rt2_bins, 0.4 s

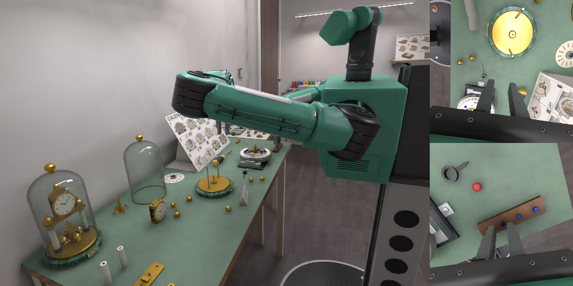R 387 -374 897, 0 0 -100, -27 -96 0, 19. L 516 39 1075, -1 0 -100, 100 1 -1, 24. Base. Camera 108 936 1383, 42 -84 -34, -90 -43 -7

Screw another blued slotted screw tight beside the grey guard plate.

0 126 126 116 128 128 128 210 128 128 128 128 128 128 199 128 128 128
